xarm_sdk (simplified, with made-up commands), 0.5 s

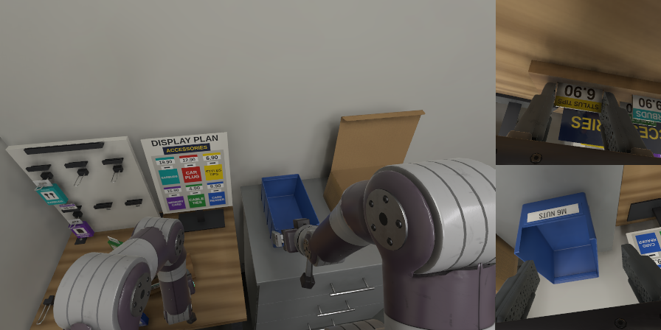R 370 -188 1049, 61 0 -80, 0 100 0, 94. L 418 179 775, 69 17 -71, -24 97 0, 51. Base. Camera 24 -12 1653, 73 -10 -68, -14 -99 0
right.set_servo_cartesian([370.1, -188.4, 1048.7, 179.9, 37.3, -179.9])
right.set_gripper_position(850)
left.set_servo_cartesian([417.6, 178.7, 775.3, -180.0, 45.0, -166.0])
left.set_gripper_position(459)
base.move(0.0, 0.0, 0.0)

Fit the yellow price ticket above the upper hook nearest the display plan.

left.set_servo_cartesian([417.2, 178.9, 780.1, -179.4, 44.7, -165.6])
left.set_gripper_position(432)
base.move(-0.1, 0.2, 0.0)
